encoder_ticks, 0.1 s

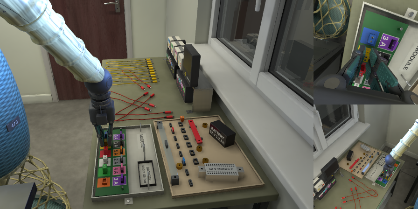R joints 142 5 45 126 -50 -39 -28, 495 71 44, 0 0 -100, 95 31 0, 12. Torso joints 488. Base. Camera 804 -604 620, -15 84 -51, 98 18 0
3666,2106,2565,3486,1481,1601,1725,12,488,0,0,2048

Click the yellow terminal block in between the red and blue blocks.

3668,2110,2570,3485,1488,1593,1720,0,488,0,0,2048
